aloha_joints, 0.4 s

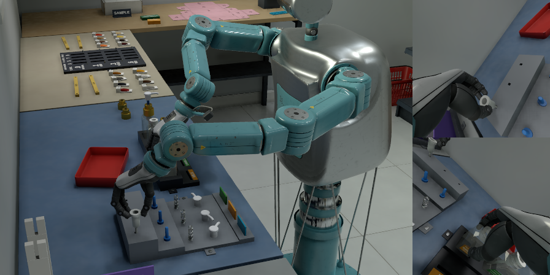R joints 114 1 -112 87 67 -68 95, 553 54 89, 0 1 -100, 100 0 0, 45, tips 15 16 124, 24 76 126, 7 76 126. L joints 97 39 -81 45 94 -58 -17, 704 363 121, 0 0 -100, -94 34 0, 23, tips 15 -27 124, 24 -65 125, 7 -64 126. Torso joints 258. Base. Camera 861 1461 839, -26 -86 -43, -96 29 0
[1.699, 0.686, -1.418, 0.784, 1.637, -1.017, -0.300, 0.24, 0.015, -0.027, 0.124, 0.024, -0.065, 0.125, 0.007, -0.064, 0.126, 1.995, 0.013, -1.958, 1.512, 1.170, -1.181, 1.665, 0.47, 0.015, 0.016, 0.124, 0.024, 0.076, 0.126, 0.007, 0.076, 0.126, 0.258, 0.000, 0.000, 0.000]

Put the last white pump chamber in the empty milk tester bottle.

[1.700, 0.686, -1.418, 0.785, 1.637, -1.018, -0.300, 0.07, 0.015, -0.030, 0.124, 0.023, -0.061, 0.125, 0.007, -0.059, 0.125, 2.023, 0.023, -1.929, 1.516, 1.200, -1.204, 1.638, 0.58, 0.015, 0.011, 0.124, 0.024, 0.081, 0.126, 0.007, 0.082, 0.126, 0.258, 0.000, 0.000, 0.000]
